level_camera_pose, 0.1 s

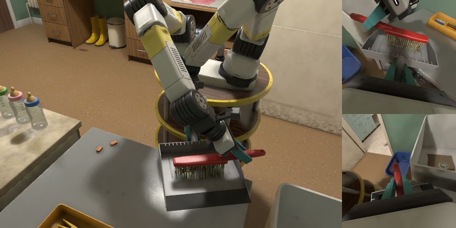R 243 555 543, 71 70 8, 12 0 -99, 22. L 98 591 648, 10 71 -70, -99 0 -14, 22. Camera 1475, 2 60 80, 100 -4 0
R561639386571570508512500401022 L524648412510571430401500486022

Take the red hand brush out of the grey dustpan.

R557632384571571504505500400000 L524648412510571430401500486000
